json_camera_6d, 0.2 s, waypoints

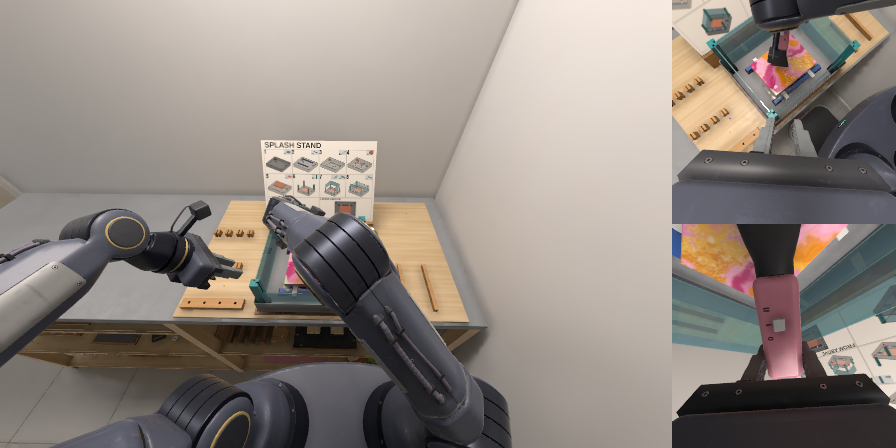R -25 8 729, 49 15 86, -68 -54 49, 44. L -229 98 494, 34 36 87, 70 53 -49, 26. Base. Head 0 47. Camera 730, 0 -68 -73
{"right": {"position": [-0.025, 0.008, 0.729], "rotation": [-0.537, 0.827, 0.168, -0.685, -0.544, 0.485], "gripper": 0.044}, "left": {"position": [-0.229, 0.098, 0.494], "rotation": [0.633, -0.771, 0.072, 0.696, 0.525, -0.490], "gripper": 0.026}, "base": [0.000, 0.000, 0.000], "head": [-0.001, 0.820]}

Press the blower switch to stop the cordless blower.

{"right": {"position": [-0.025, 0.008, 0.729], "rotation": [-0.538, 0.826, 0.167, -0.685, -0.544, 0.485], "gripper": 0.034}, "left": {"position": [-0.229, 0.098, 0.494], "rotation": [0.633, -0.771, 0.072, 0.696, 0.526, -0.490], "gripper": 0.026}, "base": [0.000, 0.000, 0.000], "head": [-0.001, 0.820]}
